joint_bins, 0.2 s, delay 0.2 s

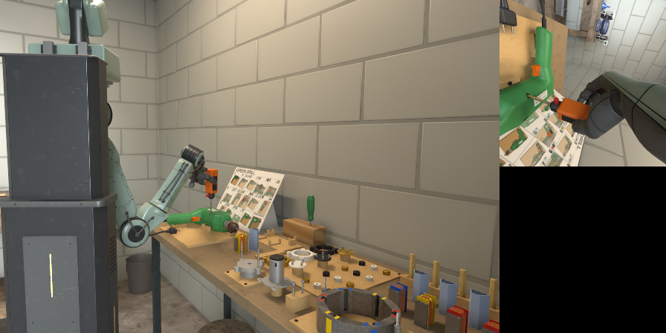R joints 57 12 131 47 -88 -100, 499 -349 229, 62 -62 -47, 71 70 0, 36, tips 20 28 149, 31 82 150, 8 83 149, -14 51 68. Torso joints 644. Base. Camera -1029 -437 431, 99 -6 -9, -6 -100 1

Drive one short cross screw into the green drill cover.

128 128 128 128 128 128 46 128 128 128 128 128 128 128 128 128 128 128 128 128 128 128 128
